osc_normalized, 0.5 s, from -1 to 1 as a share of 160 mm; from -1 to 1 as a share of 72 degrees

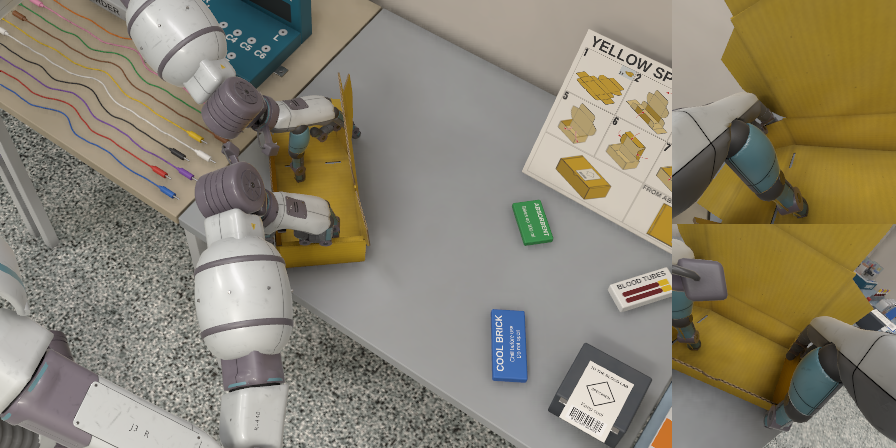R 608 -61 65, -1 12 -99, 95 -31 -5, 63, tips 21 0 153, 21 113 155, 8 54 94. L 734 121 34, 25 -15 -96, -94 -27 -20, 82, tips 22 14 151, 23 -123 155, 8 -55 93. Base. Camera 326 -899 1483, 21 50 -84, 92 -39 0

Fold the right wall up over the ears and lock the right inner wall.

[0.048, -0.011, -0.001, 0.001, 0.003, 0.003, -0.10, 0.000, 0.000, 0.000, 0.006, 0.016, 0.002, 0.000, 0.000, 0.000, 0.000, 0.000, 0.000, 0.000, 0.000, 0.000, -0.12, 0.000, 0.000, 0.000, -0.008, -0.001, 0.001, 0.000, 0.000, 0.000, 0.000, 0.000, 0.000]
